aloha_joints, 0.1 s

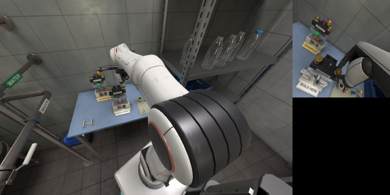R joints 16 -14 115 -19 49 -3, 541 -132 1031, 0 0 -100, 92 -39 0, 10, tips 17 43 177, 25 86 178, 9 63 99, -14 58 88, -31 58 79. Torso joints 391. Base. Camera 3 103 1461, 54 -46 -70, -65 -76 0
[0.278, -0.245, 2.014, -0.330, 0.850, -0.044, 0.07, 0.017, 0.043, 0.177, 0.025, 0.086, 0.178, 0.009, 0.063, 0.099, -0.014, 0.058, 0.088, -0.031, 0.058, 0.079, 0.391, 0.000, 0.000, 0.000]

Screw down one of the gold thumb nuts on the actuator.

[0.277, -0.244, 2.013, -0.332, 0.853, -0.042, 0.00, 0.023, 0.048, 0.175, 0.023, 0.082, 0.177, 0.009, 0.063, 0.099, -0.014, 0.058, 0.088, -0.030, 0.058, 0.079, 0.391, 0.000, 0.000, 0.000]
